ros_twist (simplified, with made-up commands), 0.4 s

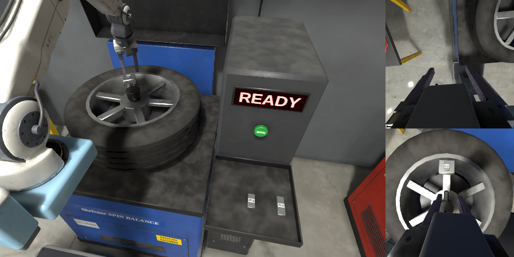R 860 -134 90, 21 11 -97, 44 -90 0, 38. L 645 294 256, 0 0 -100, 0 -100 0, 80. Camera 62 -552 570, 71 14 -69, 19 -98 0

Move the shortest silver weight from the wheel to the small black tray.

right_twist: {linear: {x: 0.137, y: 0.112, z: -0.068}, angular: {x: 0.10, y: -0.17, z: 0.16}}
right_gripper: {position: 0.034}
left_twist: {linear: {x: 0.000, y: 0.000, z: 0.000}, angular: {x: 0.00, y: 0.00, z: 0.00}}
left_gripper: {position: 0.080}
